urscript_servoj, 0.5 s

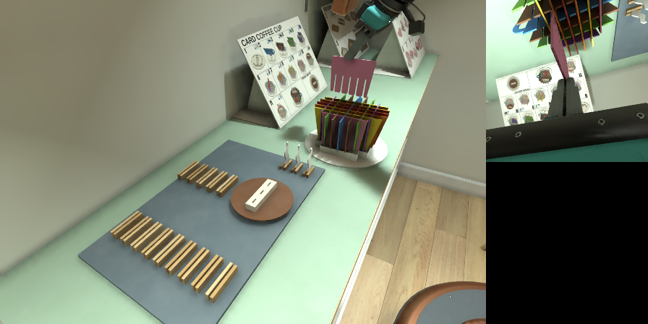R joints 45 -10 104 15 60 -31, 514 -381 249, 47 -16 -87, 32 95 0, 2. Camera 502 420 462, 31 -76 -57, -94 -34 -5
servoj([0.7835, -0.1798, 1.8125, 0.2592, 1.0452, -0.5360])
rq_move(251)

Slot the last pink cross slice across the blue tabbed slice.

servoj([0.8836, -0.1623, 1.8231, 0.3539, 1.0815, -0.7614])
rq_move(254)
